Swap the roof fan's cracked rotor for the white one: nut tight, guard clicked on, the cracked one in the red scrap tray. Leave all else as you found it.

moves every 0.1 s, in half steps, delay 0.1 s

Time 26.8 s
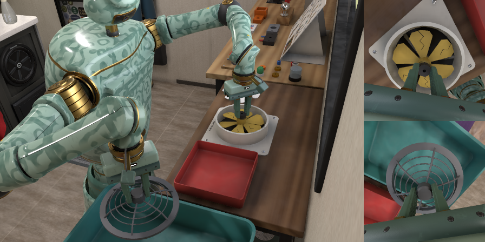C535 R466641376500600500407500463031e399610367 L540660479500600499409500458024e536598551

L498498504501386503500
L498498504499386502500
L498498504499386502500
L498498504499386502500
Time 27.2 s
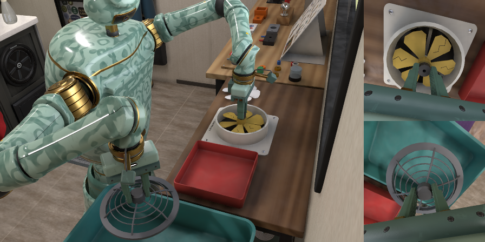C535 R466641376500600500407500463031e399610367 L540660479500600500470500405024e534589549

L498498504499386502500
L498498504500388500500
L498498504500386500500
L498498504500394500500
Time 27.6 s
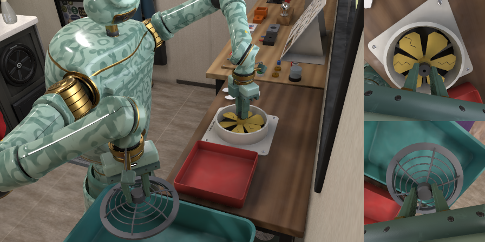C535 R466641377500600500407500463031e399610367 L540660479500600500550500413024e530581546

L498498504500412500500
L499498502500438500500
L499498502500470500500
hold
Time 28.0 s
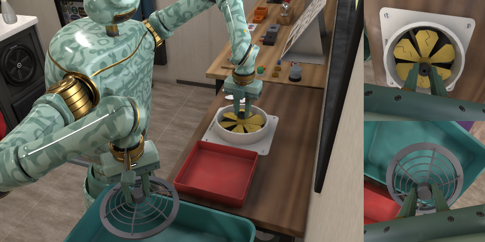C535 R466641377500600500407500463031e399610367 L540660479500600500589500453024e526574543

hold
L499498502500500500515
hold
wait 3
L499500502
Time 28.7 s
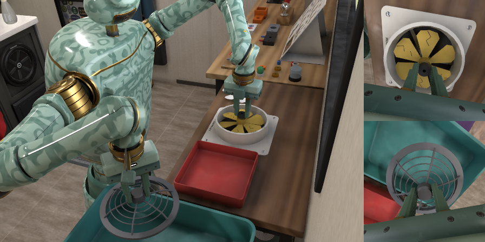C535 R466641377500600500407500463031e399610367 L540660479500600500589500454038e525574543

L499500502500504500500
L499500502500530500500
L500498500500560500500
L500500500500586500500
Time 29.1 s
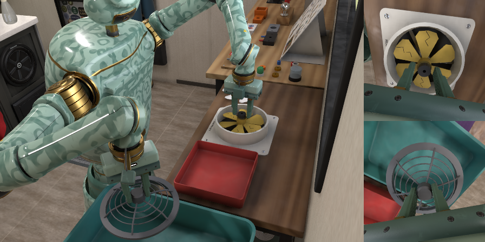C535 R466641377500600500407500463031e399610367 L540660480500600500585500447039e526575543

L499500502500604500500
L497500501500612500500
L498498499500612500500
L500498500500612500500
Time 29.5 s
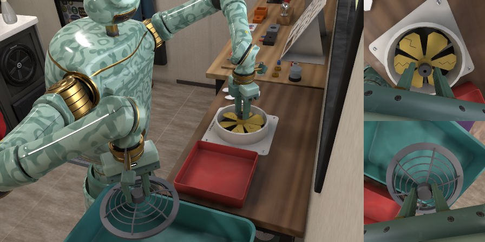C535 R466641377500600500407500463031e399610367 L540660480500600500528500404039e531583547

L499500502500612500500
L499500502498612499500
L498500499498612499500
L498500499501612498500
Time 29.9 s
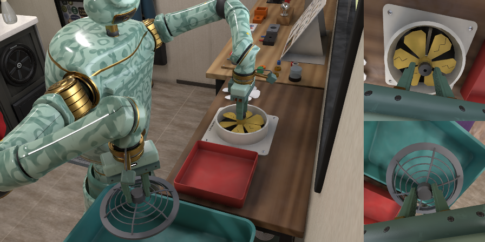C535 R466641377500600500407500463031e399610367 L540660480500600500448500415039e535592550

L500500500501612498500
L499498502500612500500
L499498502500612500500
L500500500500612500500
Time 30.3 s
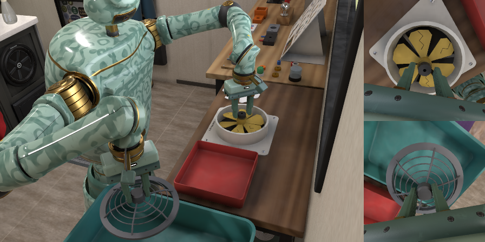C535 R466641377500600500407500463031e399610367 L540660479500600500402500481039e537600551

L498500499501612498500
L497500501499612497500
L497498501498612499500
L499498502500612500500
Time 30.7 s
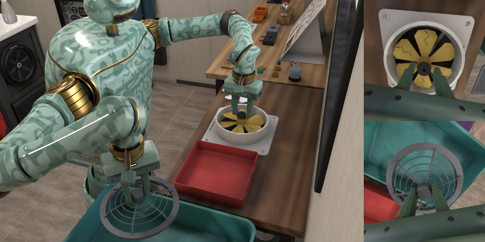C535 R466641377500600500407500463031e399610367 L540660479500600500420500560039e538608551

L500500500501612498500
L500500500501612498500
L500500500500608500500
L498500499500596500500
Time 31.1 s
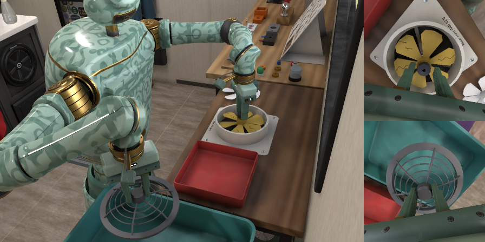C535 R466641377500600500407500463031e399610367 L540660479500600500501500600039e538618550

L497500501498576499500
L499498502498544499500
hold
hold
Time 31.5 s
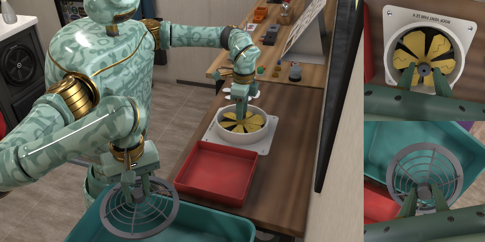C535 R466641377500600500407500463031e399610367 L540660479500600500545500589039e538621549

hold
L498500499500500500462
hold
hold
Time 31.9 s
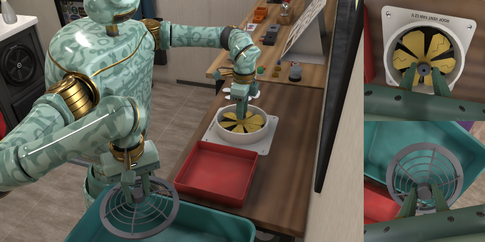C535 R466641377500600500407500463031e399610367 L540660479500600500546500589024e538621549

hold
L499500502500474500500e500498500
L499498502502432501500
L499498502502400501500
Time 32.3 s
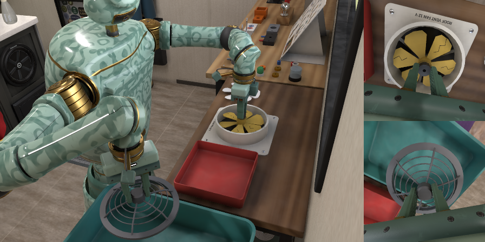C535 R466641377500600500407500463031e399610367 L540660479500600500533500594023e538621549

L499498502502390501500
L499498502502388501500
L499496502502388501500
L499496502502388501500e498464504
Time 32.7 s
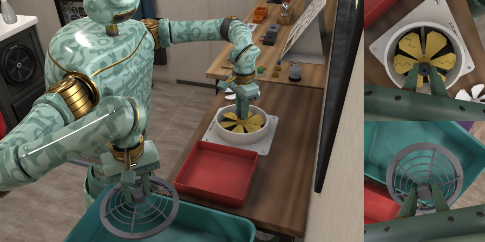C535 R466641377500600500407500463031e399609367 L540660479500600500454500589023e538613551

L499496502500388500500
L499496502500388500500
L499496502501388503500
L498494504499388502500
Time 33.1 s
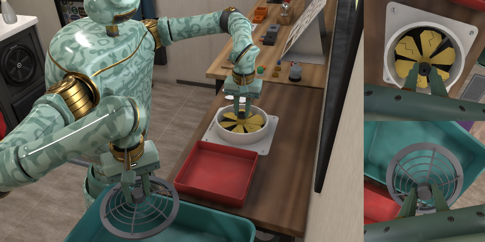C535 R466641377500600500407500463031e399610367 L540660479500600500403500526023e538605551

L498494504500386500500
L498494504501386503500
L498494504501388503500
L498494504502388501500
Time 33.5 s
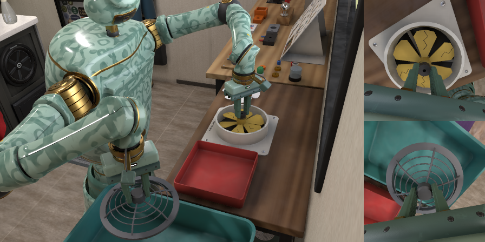C535 R466641376500600500407500463031e399610367 L540660479500600500416500445023e536596551

L498494504500388500500
L498492504499388502500
L498492504499388502500
L498492504499388502500
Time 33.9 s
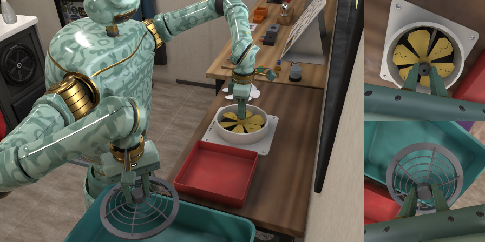C535 R466641376500600500407500463031e399610367 L540660479500600500484500401023e533588549

L498492504500388500500
L498492504500388500500
L498490504500388500500
L501490503500414500500
